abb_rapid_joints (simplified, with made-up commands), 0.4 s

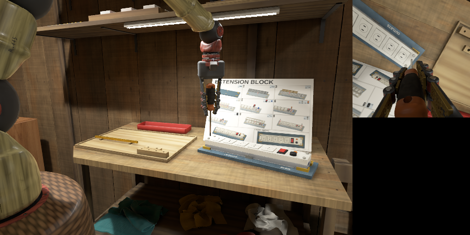R joints 5 24 22 71 2 60 -47, 711 -49 965, 4 2 -100, -66 75 -1, 27. Torso joints 140. Base. Camera -48 -530 1130, 74 64 -21, 65 -76 -2
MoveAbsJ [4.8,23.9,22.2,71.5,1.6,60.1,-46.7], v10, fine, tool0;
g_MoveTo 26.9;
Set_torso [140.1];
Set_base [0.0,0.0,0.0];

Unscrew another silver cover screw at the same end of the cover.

MoveAbsJ [4.8,24.3,22.0,71.2,1.5,59.3,6.0], v20, fine, tool0;
g_MoveTo 0.0;
Set_base [0.0,-0.1,0.0];
